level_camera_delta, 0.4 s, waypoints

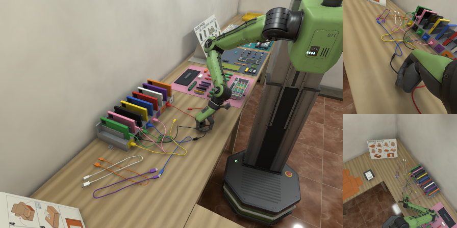R 151 782 816, 12 97 -20, -99 10 -11, 0, tips 18 38 106, 20 48 107, 7 45 63, -10 43 56. Base. Camera 789, -2 63 78, 100 2 0

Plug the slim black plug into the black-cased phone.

R521502503503480500500t501508496i501494496m500500500r500500500 B500500500
